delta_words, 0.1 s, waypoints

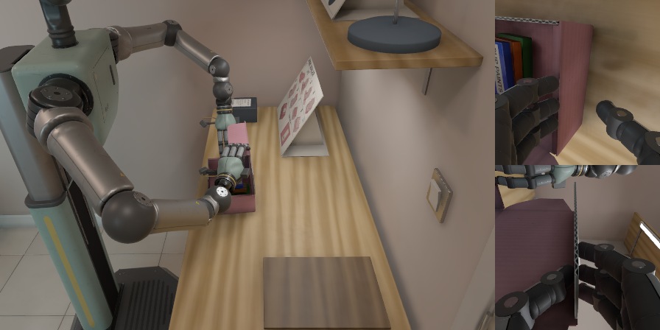R -47 682 1066, 26 -5 97, -16 -99 -1, 0, tips 0 -10 144, 23 7 147, 0 6 145, -23 3 145. L -107 825 1281, 4 89 -46, -7 46 88, 35, tips 0 28 145, 23 -26 147, 0 -25 146, -23 -26 147. Base. Camera 903, -2 57 82, 100 4 0

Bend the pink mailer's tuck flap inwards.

R right 2 down 14 away 1 tipaway 1 tipright 14 open 1t500517491i500483492m500492496r500488495 L down 4 away 1 tipaway 0 close 1t500500500i500500500m500500501r500501500 B500500500
